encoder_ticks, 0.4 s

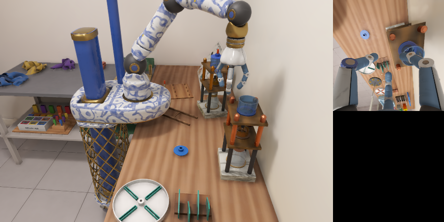R joints -6 31 -59 81 26 81 -6, 466 -264 385, 1 -3 -100, 70 -72 3, 56, tips 0 -35 146, 32 18 146, -32 19 146. Torso joints 586. Base. Camera 287 -1049 762, -6 85 -53, 100 7 -1
1974,2397,1377,2975,2342,2965,1976,56,0,-35,146,32,18,146,-32,19,146,586,0,0,2048

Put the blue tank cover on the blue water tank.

1820,2267,1284,3257,2260,2804,2095,38,0,-28,146,24,14,146,-24,14,146,586,0,0,2048
